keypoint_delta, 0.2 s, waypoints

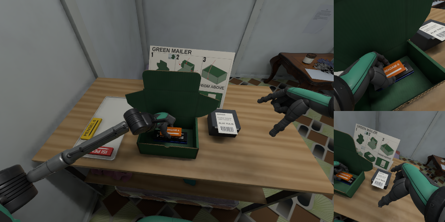R 291 310 270, -41 90 13, 12 -8 99, 72, tips 15 -12 123, 16 106 124, 6 43 74, -10 40 66, -21 39 60. L 6 499 343, 35 93 -8, -21 0 -98, 21, tips 16 -26 124, 16 -80 125, 7 -45 63, -10 -43 56, -22 -42 51. Base. Head 7 41. Camera 556, -1 73 68, 100 1 0

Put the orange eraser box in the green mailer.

R500500500500499504500500495t500500500i500500500m500500500r500500500l499500500 L500511499499501497500500506t500501500i500499500m500500500r500500500l500500500 B500500501
